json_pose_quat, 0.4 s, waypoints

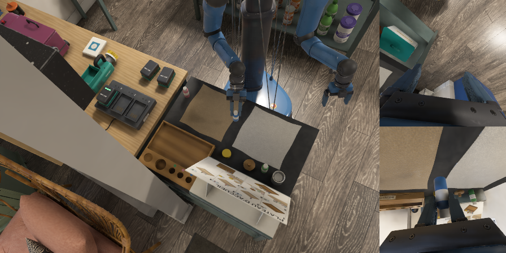R 429 -171 944, 73 -10 -67, 14 99 1, 29. L 404 321 916, 26 0 -97, 0 100 0, 94. Base. Camera 1051 -235 2278, -39 -12 -91, 3 99 -14
{"right": {"position": [0.429, -0.171, 0.944], "rotation": [0.403, 0.066, 0.912, -0.026], "gripper": 0.029}, "left": {"position": [0.404, 0.321, 0.916], "rotation": [0.131, -0.001, 0.991, 0.000], "gripper": 0.094}, "base": [0.000, 0.000, 0.000]}

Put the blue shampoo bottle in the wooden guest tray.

{"right": {"position": [0.526, -0.299, 0.964], "rotation": [0.408, -0.016, 0.913, 0.010], "gripper": 0.023}}
